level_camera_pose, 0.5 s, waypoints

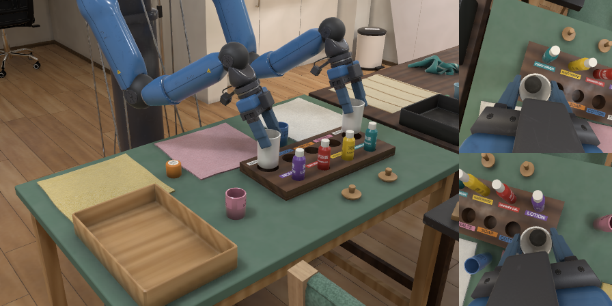R 101 583 1220, 42 88 -21, -46 0 -89, 59. L 355 574 1406, 31 89 -34, -74 0 -68, 58. Base. Camera 1458, 0 46 89, 100 1 0
R525646555542588479454500411059 L589644602531589466426500432058 B500500500

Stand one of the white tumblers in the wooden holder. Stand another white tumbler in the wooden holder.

R525647555541588478453500412054 L590647602531589466426500432053
